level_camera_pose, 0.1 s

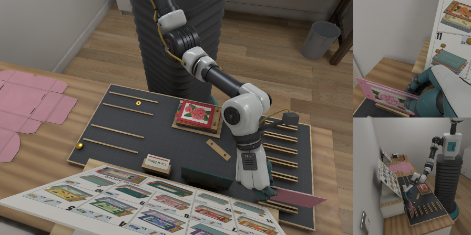R 226 585 150, 53 83 -18, -27 -4 -96, 1, tips 15 40 125, 24 55 126, 7 55 126, -10 43 56, -22 42 51. Base. Camera 725, -2 85 53, 100 3 0
R556646288553583482473496404001t500500500i500500500m500500500r500500500l500500500 B500500500

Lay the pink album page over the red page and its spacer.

R556646288553583485472500404000t501511496i499494498m499495498l501500500
